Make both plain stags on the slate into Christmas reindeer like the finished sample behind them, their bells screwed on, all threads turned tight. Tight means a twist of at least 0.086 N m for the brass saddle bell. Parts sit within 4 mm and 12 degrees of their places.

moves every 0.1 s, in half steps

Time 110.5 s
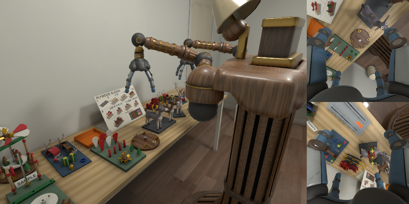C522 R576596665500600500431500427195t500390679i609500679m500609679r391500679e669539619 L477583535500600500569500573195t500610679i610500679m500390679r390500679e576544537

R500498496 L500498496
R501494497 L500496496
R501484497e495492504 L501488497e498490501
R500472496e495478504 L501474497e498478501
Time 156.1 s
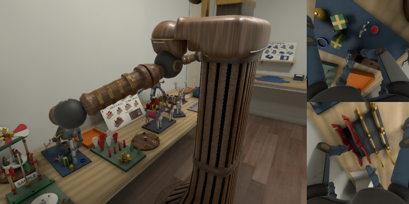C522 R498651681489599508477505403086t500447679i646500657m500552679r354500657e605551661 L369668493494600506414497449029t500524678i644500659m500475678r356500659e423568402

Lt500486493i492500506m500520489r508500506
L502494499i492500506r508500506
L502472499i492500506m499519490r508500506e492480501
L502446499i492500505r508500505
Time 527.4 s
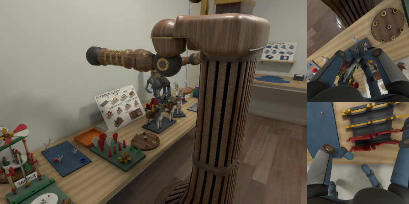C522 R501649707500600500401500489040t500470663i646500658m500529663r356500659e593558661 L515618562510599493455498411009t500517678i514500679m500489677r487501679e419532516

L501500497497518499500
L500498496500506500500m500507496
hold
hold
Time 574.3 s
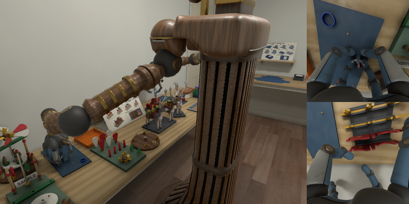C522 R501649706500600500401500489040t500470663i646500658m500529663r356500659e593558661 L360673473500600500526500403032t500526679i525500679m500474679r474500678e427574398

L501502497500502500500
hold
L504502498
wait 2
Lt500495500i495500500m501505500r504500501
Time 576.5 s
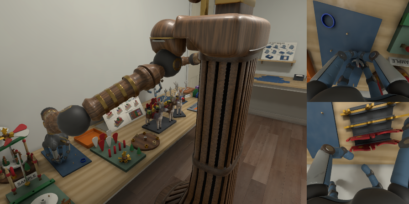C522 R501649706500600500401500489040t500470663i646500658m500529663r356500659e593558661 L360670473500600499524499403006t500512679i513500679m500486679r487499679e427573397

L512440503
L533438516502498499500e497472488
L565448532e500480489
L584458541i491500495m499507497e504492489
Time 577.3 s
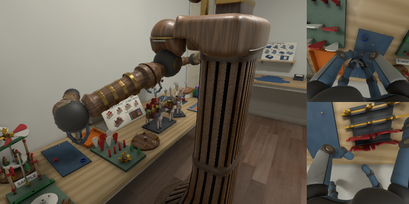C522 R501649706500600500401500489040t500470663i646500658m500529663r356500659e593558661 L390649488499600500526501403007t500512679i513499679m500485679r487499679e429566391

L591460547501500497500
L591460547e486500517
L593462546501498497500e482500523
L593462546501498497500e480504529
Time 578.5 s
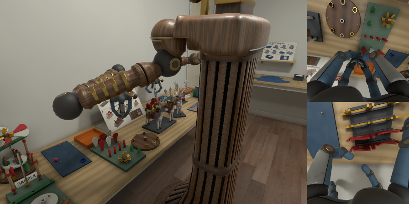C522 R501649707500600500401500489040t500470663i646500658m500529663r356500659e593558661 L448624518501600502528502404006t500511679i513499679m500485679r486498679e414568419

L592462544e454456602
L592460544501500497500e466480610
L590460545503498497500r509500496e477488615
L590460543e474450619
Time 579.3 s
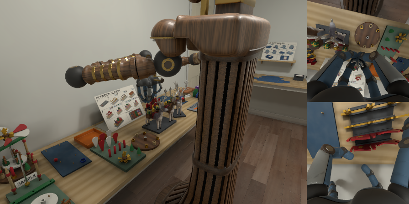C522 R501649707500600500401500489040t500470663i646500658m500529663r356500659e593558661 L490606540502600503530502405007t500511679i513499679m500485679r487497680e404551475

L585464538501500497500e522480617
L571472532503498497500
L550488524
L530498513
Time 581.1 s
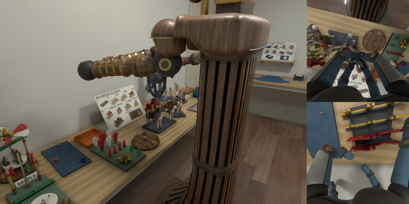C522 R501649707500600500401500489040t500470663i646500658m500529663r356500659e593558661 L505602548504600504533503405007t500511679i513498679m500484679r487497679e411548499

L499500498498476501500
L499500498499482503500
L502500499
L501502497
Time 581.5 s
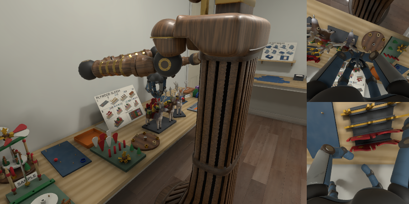C522 R501649707500600500401500489040t500470663i646500658m500529663r356500659e593558661 L505602548502600504542503409007t500511679i513498679m500484679r487497679e411548501

L500504496
L500504496
L501502497
L501502497
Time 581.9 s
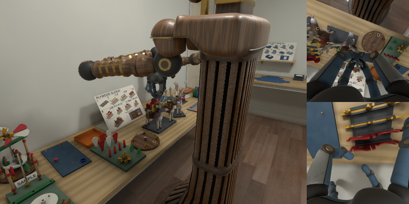C522 R501649707500600500401500489040t500470663i646500658m500529663r356500659e593558661 L505603548502600504542503409007t500511679i513498679m500484679r487497679e411549500

L501504497
L501506497
L501506497
L501506497
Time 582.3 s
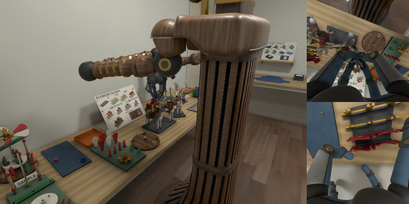C522 R501649707500600500401500489040t500470663i646500658m500529663r356500659e593558661 L505605548502600504542503409007t500511679i513498679m500484679r487497679e411549500

L502506499
hold
Lm498507497
hold
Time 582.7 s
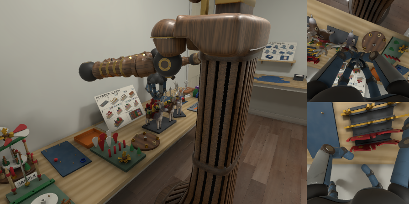C522 R501649707500600500401500489040t500470663i646500658m500529663r356500659e593558661 L505605548502600504542503409007t500511679i513498679m500484679r487497679e412550500

hold
Lt500497499i496500498m500504498r504500498
Lt500501500i500501500m501500500r501500500
Li501500500m500499500r499500500
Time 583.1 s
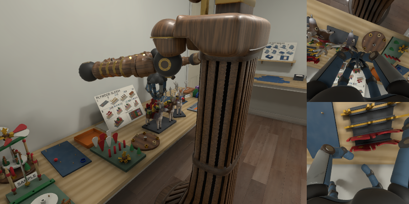C522 R501649707500600500401500489040t500470663i646500658m500529663r356500659e593558661 L505605548502600504542503409009t500512679i514499680m501484680r486497680e412550500

Lt500502500i502500500m500498500r499500500
Lt500502499i502500499m500498499r498500499
Lt500503500i503500500m500497500r497500500
Lt500509500i508500500m500492500r492501500
Lt500514500i513501500m500488500r487502500
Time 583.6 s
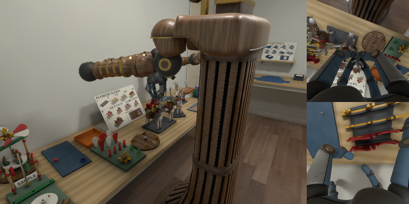C522 R501649707500600500401500489040t500470663i646500658m500529663r356500659e593558661 L505605548502600504542503409017t500516679i518498679m500480679r483497680e412550500

Lt500513500i512501500m500489500r488502500
Lm500494500r492502500
Lr496501500
Li501501500
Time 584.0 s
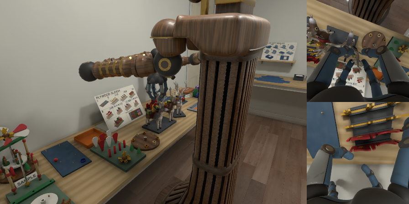C522 R501649707500600500401500489040t500470663i646500658m500529663r356500659e593558661 L505605548502600504542503409039t500529679i529499679m500470679r471500679e412550500

hold
hold
L500486496
L500464496
L492440493500498500500
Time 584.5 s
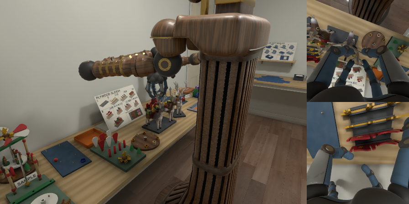C522 R501649707500600500401500489040t500470663i646500658m500529663r356500659e593558661 L505602548502600504542503409039t500529679i529500679m500470679r471500679e412548501

L479420487500494500500e487450482
L458420479499484498500e472420442
Re491504500 L434436470499474498500e464416404
L413460462498468501500e465454382
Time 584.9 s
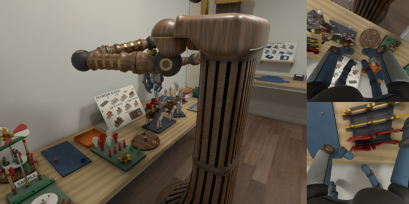C522 R501649707500600500401500489040t500470663i646500658m500529663r356500659e593558661 L496586545502600504552502415039t500529679i529500679m500470679r471500679e406532489

L402482458498464501500e471492373
L401494459497462499500
L403500460497462499500
L403502460498462501500e497484372
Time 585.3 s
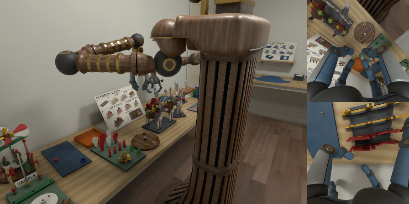C522 R501649707500600500401500489040t500470663i646500658m500529663r356500659e593558660 L474584536502600503574501433039t500529679i529500679m500470679r471500679e402533460

L401500459499460503500e507456370
L402498458498460501500e512476381
L403498460498462501500e515502401
L400500462498462501500e517510411
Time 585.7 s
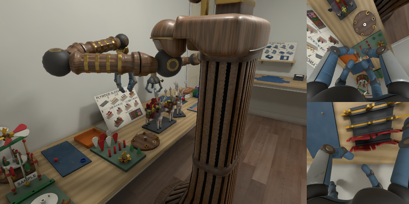C522 R502649707500600500401500489040t500470663i646500658m500529663r356500659e593558661 L452583528502600503591500458039t500529679i529500679m500470679r471500679e404528434

L399502460498462501500e520510418
L401500459499462503500e522506427
L403498460499462503500e521502436
L403500460498462501500e520502447
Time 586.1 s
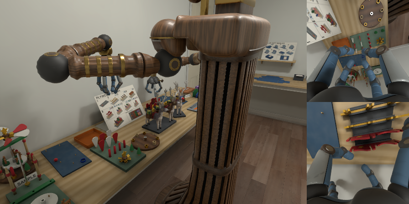C522 R501649707500600500401500489040t500470663i646500658m500529663r356500659e593558661 L430584519501600502599499486039t500529679i529500679m500470679r471500679e410530416

L403500460498462501500e519500454
L402500463499462503500e517496464
L402500463499462503500
L402498463499462503500
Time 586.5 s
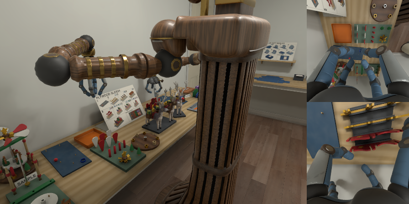C522 R501649707500600500401500489040t500470663i646500658m500529663r356500659e593559661 L407584510501600502599498516039t500529679i529500679m500470679r471500679e414530406

L402498463498462501500
L401500461498462501500e504494494
L404500462497462503500e503488497
Re491498500 L404500462497462503500e499494503
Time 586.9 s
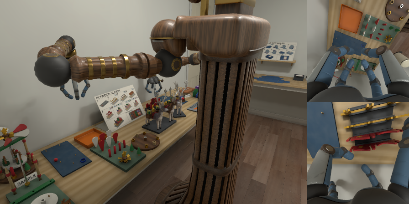C522 R501649706500600500401500489040t500470663i646500658m500529663r356500659e593559661 L385584502501600501590498544039t500529679i529500679m500470679r471500679e416529403

L402502463499462503500e496500506
L407516465499464503500e491504515
L417542467498466501500e491520515
Re491506500 L437566478499474503500e491534515
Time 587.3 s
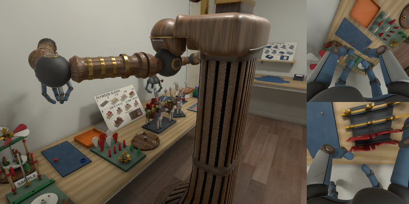C522 R501649706500600500401500489040t500470663i646500658m500529663r356500659e593558661 L365589494502600500574498567039t500529679i529500679m500470679r471500679e415531403

L464588488499486503500e494546511
L485600496499494503500e496556511
L498606501e498558510
L505606502e502558505
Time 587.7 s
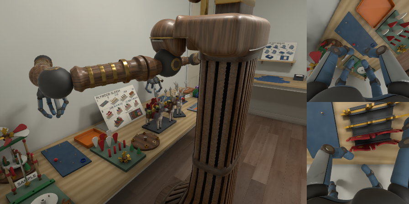C522 R501649706500600500401500489040t500470663i646500658m500529663r356500659e593559661 L359610492502600500569499573039t500529679i529500679m500470679r471500679e415542404

L505606502e503558507
R502484499 L503602503e504570514
R502462499 L503598503e507574515
R502450499 L504584500e506556513
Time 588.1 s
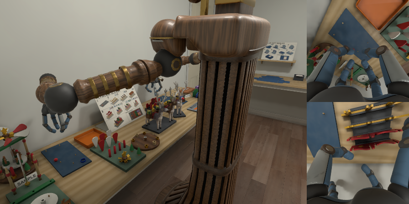C522 R501647706500600500401500489040t500470663i646500658m500529663r356500659e594557661 L359631492501600500569499573039t500529679i529500679m500470679r471500679e417556405

R502458499 L504562498e503538512
R502474499 L504538500e502524510
R502486499 L503516501e498510510
hold
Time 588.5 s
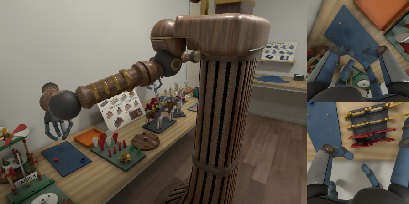C522 R501639707500600500401500489040t500470663i646500658m500529663r356500659e595553661 L359643492501600500569500572039t500529679i529500679m500470679r471500679e418562406

hold
hold
hold
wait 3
L504498500
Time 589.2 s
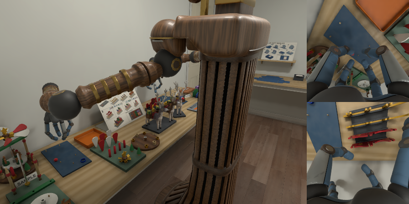C522 R501639707500600500401500489040t500470663i646500658m500529663r356500659e595553662 L359643492501600500569500572039t500529679i529500679m500470679r471500679e418562406

hold
hold
hold
Lt500504501i506500502m500496501r494500502
Lt500523507i533500508m500477506r468500507
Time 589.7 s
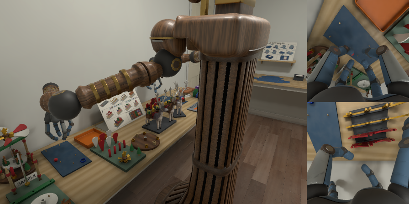C522 R501639707500600500401500489040t500470663i646500658m500529663r356500659e595553662 L360643492501600500569500572044t500532680i532500680m500468680r468500680e418562406

Lt500546507i577500501m500449506r423500501
Lt500564501i599500483m500441502r401500483
Lt500555494m499442494
Lt500535493
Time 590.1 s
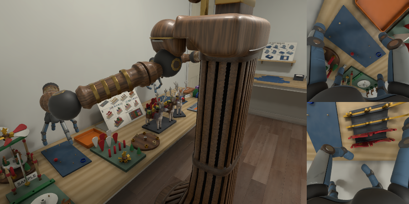C522 R501639707500600500401500489040t500470663i646500658m500529663r356500659e595553662 L360643492501600500569500572178t500600682i630500670m500403683r370500670e418562406

Li516500489m500480494r484500489
Lt500506498i513500490r487500490
hold
Lm500499500
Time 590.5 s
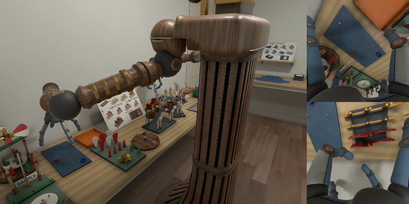C522 R501639707500600500401500489040t500470663i646500658m500529663r356500659e595553662 L360643492501600500569500572195t500610679i645500659m500390679r355500658e418562406

B497498500
B490493500
B480487500
B469480499
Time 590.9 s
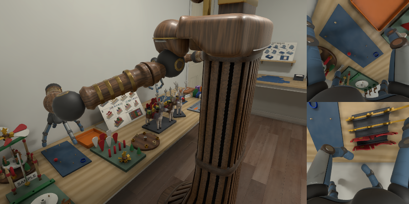C522 R507639706501600500401501489040t500470663i646500658m500529663r356500659e600553661 L366644492501600500569499573195t500610679i646500658m500390679r354500658e423562405

B461475499
B454470499
B450467499
B448466499
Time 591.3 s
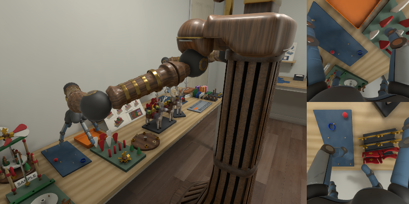C522 R534639703500600500401500490040t500470663i646500658m500529663r356500659e624553659 L392643490501600500569500572195t500610679i646500658m500390679r354500658e446562403

B448466500
B449467499
B452469499
B457473499
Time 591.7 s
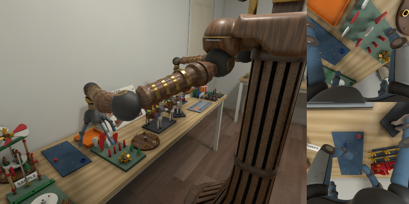C522 R561639701500600500401500490040t500470663i646500658m500529663r356500659e651553656 L418643487501600500569500572195t500610679i646500658m500390679r354500658e473562401

B464477500
L497502499 B473483499
B483489499
B493495500
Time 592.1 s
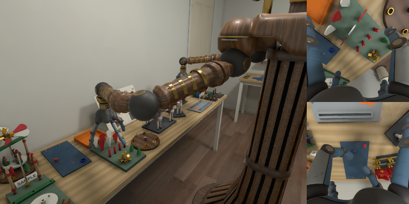C522 R574639700500600500400500490040t500470663i646500658m500529663r356500659e665554654 L431643487500600500570500572195t500610679i646500658m500390679r354500658e487562400

hold
hold
hold
hold
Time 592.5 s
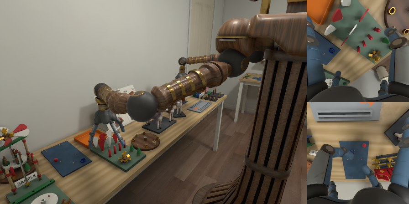C522 R572639700501600500401501490040t500470663i646500658m500529663r356500659e666553654 L429644487501600499569500572195t500610679i646500658m500390679r354500658e487562400

hold
hold
hold
hold
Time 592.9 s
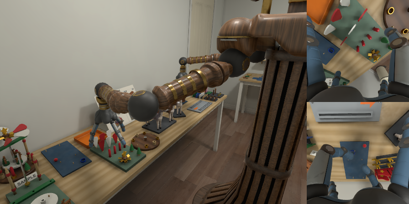C522 R573639700500600500400500490040t500470663i646500658m500529663r356500659e666553654 L430643486501600500569500572195t500610679i646500658m500390679r354500658e488562400

hold
R500514509500488500500
R496532521500474500500
R492550532500464500500
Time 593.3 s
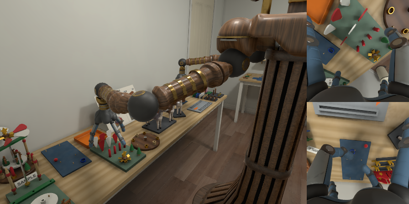C522 R572644703501600500403500477040t500470663i646500658m500529663r356500659e664555654 L430643486501600500569500572195t500610679i646500658m500390679r354500658e488562400

R489558540501456502500
R488562542501454502500
R489560538503456501500e438522493
R492550526503468501500
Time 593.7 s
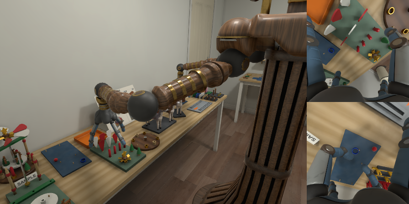C522 R570657711500600499414500449040t500470663i646500658m500529663r356500659e652561652 L430643486501600499569500572195t500610679i646500658m500390679r354500658e488562400

R497534517503480501500
R501518508
R501506502
R502500499
